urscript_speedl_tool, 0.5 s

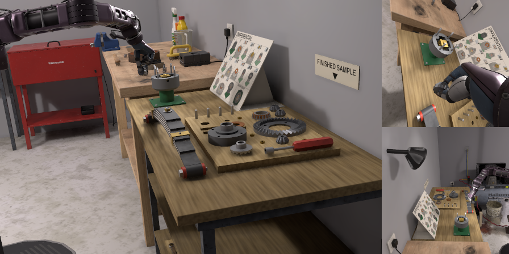R -208 325 1768, -7 98 -20, 62 20 76, 1, tips 14 31 104, 15 50 105, 5 38 53, -9 36 47, -18 35 43. Base. Camera 514, -2 31 95, 100 7 0

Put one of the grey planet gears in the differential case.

speedl(in_tool([0.061, 0.126, -0.076, -0.14, 0.10, 0.52]), a=5)
rq_move(255)
set_thumb([0.000, 0.000, 0.000])
set_index([0.000, 0.000, 0.000])
set_middle([0.000, 0.000, 0.000])
set_ring([0.000, 0.000, 0.000])
set_little([0.000, 0.000, 0.000])
set_base([0.000, 0.000, 0.000])
